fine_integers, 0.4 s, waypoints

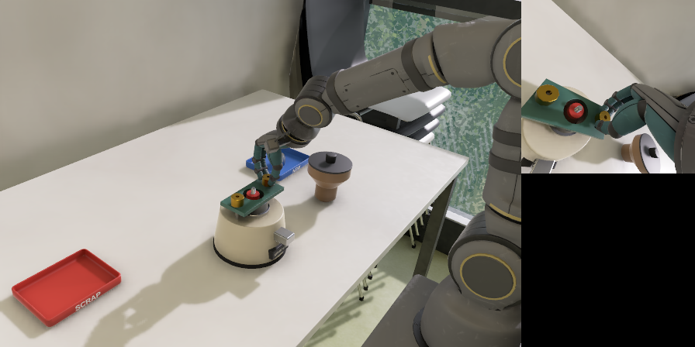R 470 -51 875, -1 0 -100, 93 -36 -1, 16, tips 13 25 104, 19 53 105, 5 54 105. Base. Camera 27 594 1334, 50 -71 -50, -79 -61 6
46973,-5084,87496,-25841,-17817,111,1571,1339,2506,10378,1943,5276,10479,521,5398,10490,0,0,0

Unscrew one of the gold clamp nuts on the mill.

47099,-5312,87511,-20161,-24017,124,98,1423,4056,9887,1822,4464,10212,504,4627,10182,-5,15,7
